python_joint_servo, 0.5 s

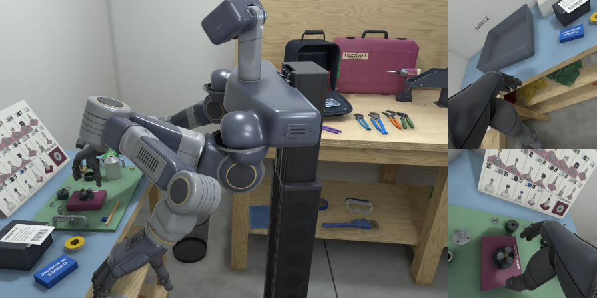R joints 35 63 -72 101 28 -103 82, 536 -168 96, 4 9 -100, 83 -56 -1, 82, tips 15 0 124, 24 95 126, 6 98 125, -10 40 66, -22 39 59. L joints -1 110 84 125 -79 -104 -122, 296 407 182, 0 0 -100, -100 0 0, 96, tips 15 12 123, 21 -106 124, 4 -106 125, -13 -107 122, -28 -104 102. Torso joints 560. Base. Camera 180 924 699, -8 -90 -42, -100 9 1
right.servo_j([0.612, 1.104, -1.261, 1.760, 0.487, -1.791, 1.424])
right.gripper.move(0.082)
right.move_thumb(0.015, 0.000, 0.124)
right.move_index(0.024, 0.095, 0.126)
right.move_middle(0.006, 0.098, 0.125)
right.move_ring(-0.010, 0.040, 0.066)
right.move_little(-0.022, 0.039, 0.059)
left.servo_j([-0.013, 1.920, 1.462, 2.183, -1.378, -1.819, -2.132])
left.gripper.move(0.096)
left.move_thumb(0.015, 0.012, 0.123)
left.move_index(0.021, -0.106, 0.124)
left.move_middle(0.004, -0.106, 0.125)
left.move_ring(-0.013, -0.107, 0.122)
left.move_little(-0.028, -0.104, 0.102)
torso.move(0.560)
base.move(0.000, 0.000, 0.000)

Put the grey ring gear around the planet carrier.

right.servo_j([0.835, 1.153, -1.241, 1.725, 0.624, -1.588, 1.052])
right.gripper.move(0.056)
right.move_thumb(0.015, 0.013, 0.124)
right.move_index(0.024, 0.083, 0.126)
right.move_middle(0.006, 0.084, 0.125)
right.move_little(-0.021, 0.039, 0.059)
left.servo_j([-0.013, 1.921, 1.461, 2.182, -1.379, -1.820, -2.131])
